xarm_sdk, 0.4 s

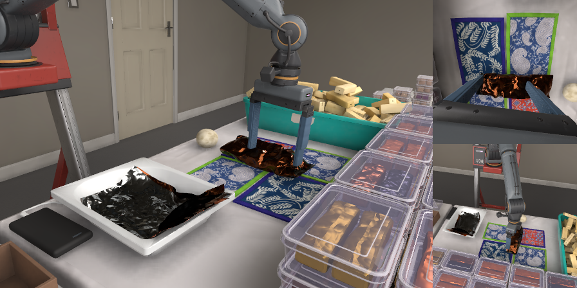R 728 244 61, -3 0 -100, -98 18 3, 122. Camera 1018 -476 352, -50 79 -34, 84 55 4
arm.set_servo_cartesian([727.8, 244.4, 61.2, 178.3, -0.1, -100.6])
arm.set_gripper_position(809)

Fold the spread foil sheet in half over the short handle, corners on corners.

arm.set_servo_cartesian([733.7, 251.4, 46.3, 174.9, 0.0, -98.1])
arm.set_gripper_position(782)
